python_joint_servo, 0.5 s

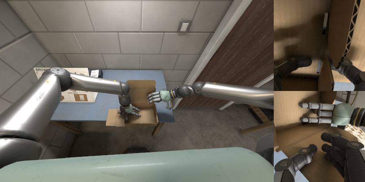R joints 78 64 -109 109 -20 22 40, 477 -127 137, 10 82 -56, -15 57 81, 7, tips 0 -13 145, 23 12 147, 0 12 146, -23 16 148. L joints 82 15 -115 97 -65 -11 81, 441 59 3, 0 3 -100, 0 100 3, 25, tips 0 22 129, 23 -104 128, 0 -20 130, -23 -103 129. Torso joints 787. Base. Head -3 52. Camera 126 -6 707, 62 -3 -79, -5 -100 0
right.servo_j([1.362, 1.116, -1.908, 1.909, -0.350, 0.390, 0.702])
right.gripper.move(0.007)
right.move_thumb(0.000, -0.013, 0.145)
right.move_index(0.023, 0.012, 0.147)
right.move_middle(0.000, 0.012, 0.146)
right.move_ring(-0.023, 0.016, 0.148)
left.servo_j([1.432, 0.269, -2.014, 1.693, -1.135, -0.194, 1.410])
left.gripper.move(0.025)
left.move_thumb(0.000, 0.022, 0.129)
left.move_index(0.023, -0.104, 0.128)
left.move_middle(0.000, -0.020, 0.130)
left.move_ring(-0.023, -0.103, 0.129)
torso.move(0.787)
base.move(0.000, 0.000, 0.000)
head.move(-0.054, 0.906)

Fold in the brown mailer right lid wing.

right.servo_j([1.364, 1.109, -1.905, 1.895, -0.353, 0.395, 0.707])
right.gripper.move(0.008)
right.move_thumb(0.000, -0.014, 0.145)
right.move_index(0.023, 0.013, 0.147)
right.move_middle(0.000, 0.012, 0.147)
right.move_ring(-0.023, 0.012, 0.147)
left.servo_j([1.417, 0.244, -2.030, 1.657, -1.144, -0.193, 1.408])
left.gripper.move(0.040)
left.move_index(0.023, -0.101, 0.129)
left.move_middle(0.000, -0.035, 0.140)
left.move_ring(-0.023, -0.102, 0.130)
torso.move(0.786)
head.move(-0.057, 0.904)
